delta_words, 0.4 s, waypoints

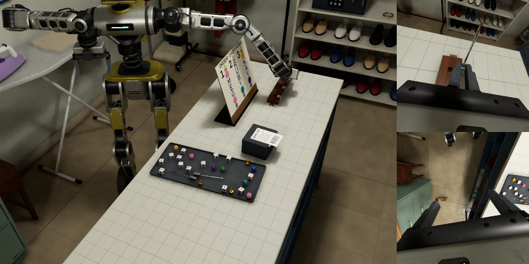R -437 781 1320, 0 100 0, 100 0 -2, 110. L 432 1051 1692, 39 57 72, 88 0 -48, 11. Base. Camera 1113, -2 64 77, 100 4 0

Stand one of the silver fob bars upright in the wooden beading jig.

R right 0 L left 22 down 5 away 12 tipaway 0 close 11 B500500500
